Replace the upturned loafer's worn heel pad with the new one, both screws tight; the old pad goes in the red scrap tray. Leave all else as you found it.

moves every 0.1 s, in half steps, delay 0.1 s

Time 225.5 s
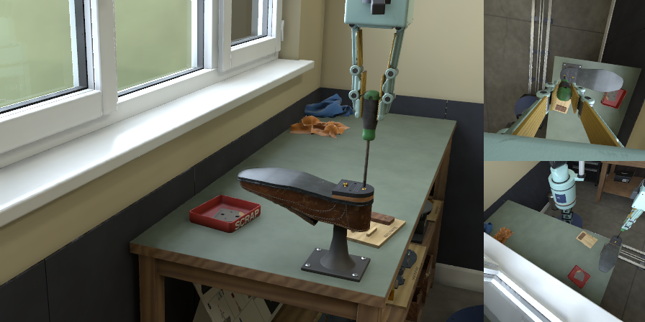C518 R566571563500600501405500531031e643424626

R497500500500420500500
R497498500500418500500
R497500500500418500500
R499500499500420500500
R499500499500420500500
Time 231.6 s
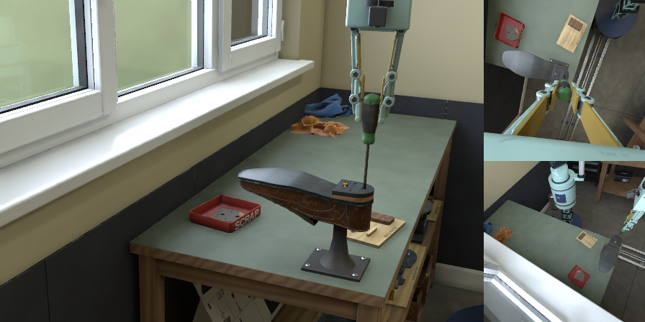C518 R566573562500600499596500473031e642424626

R500506503500540500500
R499506501500538500500
R499506501500538500500
R500506500500540500500
R500506500501540501500
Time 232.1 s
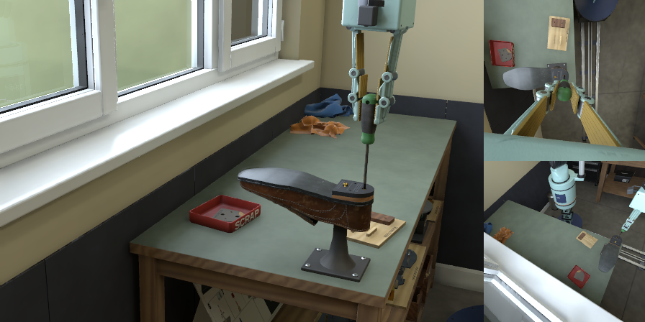C518 R566573562500600499580499441031e642424626

R497506500501538499500
R499506501500538500500
R499506501500540500500
R501506501501540501500
R500506500501538501500
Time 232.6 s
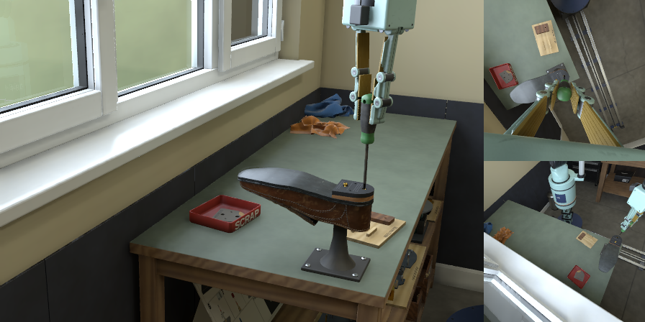C518 R566573562499600499554499416031e642424626

R499506501500538500500
R499506501500540500500
R499506501501540499500
R500506500501538501500
R501506501501540501500
